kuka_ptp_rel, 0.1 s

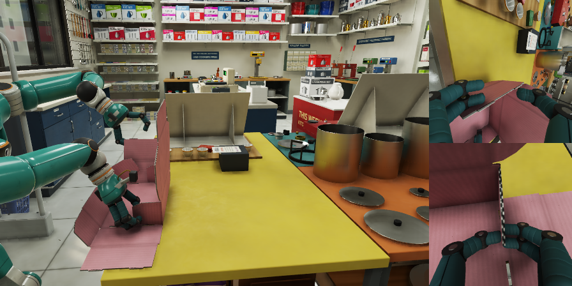R joints 90 54 -72 110 -132 81 -2, 572 -128 833, 52 -5 -85, -13 -99 -2, 0, tips 0 -6 128, 12 9 129, -12 9 129. L joints 103 76 -70 132 -128 79 84, 544 181 986, 72 -2 -70, 70 -2 72, 48, tips 0 33 130, 12 -32 131, -12 -31 130. Torso joints 415. Base. Camera 714 -809 1254, 9 95 -29, 100 -10 0

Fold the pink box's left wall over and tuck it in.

R: GRIP(0.2)
L: PTP_REL {A1 0.33, A2 -1.10, A3 0.15, A4 -0.06, A5 0.04, A6 0.98, A7 0.57}
L: GRIP(47.3)
